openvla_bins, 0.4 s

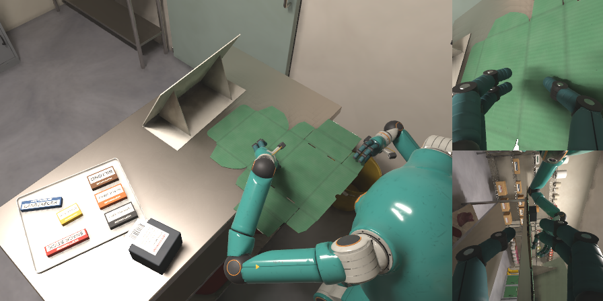R 480 42 1432, -75 53 -41, -1 -62 -78, 34, tips 0 -26 145, 12 25 146, -12 25 146. L 152 7 1415, 16 -21 96, 66 75 5, 44, tips 0 31 146, 12 -30 147, -12 -30 147. Base. Camera 1158, 0 -61 -79

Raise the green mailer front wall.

128 128 129 128 127 128 69 128 128 128 128 128 128 128 128 128 128 128 127 128 128 128 100 128 128 128 128 128 128 128 128 128 128 128 128
